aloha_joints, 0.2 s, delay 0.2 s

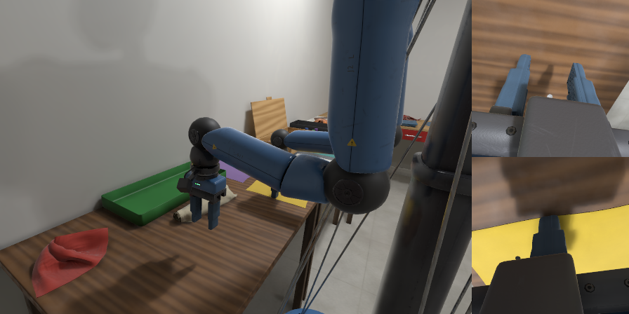R joints -3 -16 101 0 -85 -87, 327 -201 14, 0 0 -100, 100 0 0, 0. L joints -3 -14 115 0 -101 -87, 347 204 101, 0 1 -100, -100 0 0, 44. Torso joints 777. Base. Camera -2 626 456, 50 -80 -32, -84 -54 4
[-0.050, -0.243, 2.007, -0.006, -1.765, -1.523, 0.46, -0.056, -0.285, 1.765, 0.003, -1.477, -1.518, 0.00, 0.777, 0.000, 0.000, 0.000]

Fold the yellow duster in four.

[-0.050, -0.242, 2.006, -0.006, -1.766, -1.523, 0.46, -0.141, -0.297, 1.768, 0.006, -1.470, -1.433, 0.00, 0.777, 0.000, 0.000, 0.000]
